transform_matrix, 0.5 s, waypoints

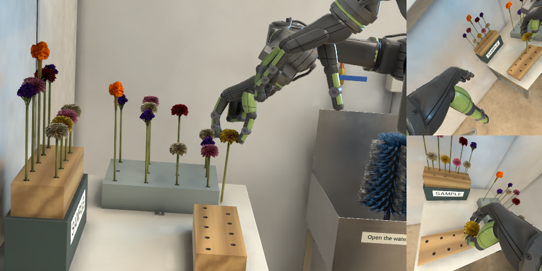R 543 -17 269, 19 19 -96, 70 -71 0, 38, tips 15 19 125, 24 73 126, 6 73 125, -10 41 64, -22 39 58. L 532 337 427, 0 0 -100, -87 50 0, 96, tips 15 12 123, 21 -106 124, 4 -106 125, -13 -107 122, -28 -104 102. Base. Camera 906 1318 631, -21 -94 -26, -98 20 8
right matrix: 0.685 0.704 0.190 0.543 0.678 -0.711 0.188 -0.017 0.268 0.000 -0.964 0.269; gripper: 0.038; thumb: 0.015 0.019 0.125; index: 0.024 0.073 0.126; middle: 0.006 0.073 0.125; ring: -0.010 0.041 0.064; little: -0.022 0.039 0.058
left matrix: -0.497 -0.868 0.000 0.532 -0.868 0.497 0.000 0.337 0.000 0.000 -1.000 0.427; gripper: 0.096; thumb: 0.015 0.012 0.123; index: 0.021 -0.106 0.124; middle: 0.004 -0.106 0.125; ring: -0.013 -0.107 0.122; little: -0.028 -0.104 0.102
base: 0.000 0.000 0.000

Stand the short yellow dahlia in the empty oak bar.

right matrix: 0.684 0.705 0.189 0.532 0.678 -0.709 0.192 0.038 0.269 -0.003 -0.963 0.241; gripper: 0.037; thumb: 0.015 0.020 0.124; index: 0.024 0.071 0.125; middle: 0.006 0.071 0.124; ring: -0.010 0.041 0.063; little: -0.021 0.039 0.057
left matrix: -0.490 -0.872 -0.001 0.532 -0.872 0.490 0.000 0.336 0.000 0.001 -1.000 0.426
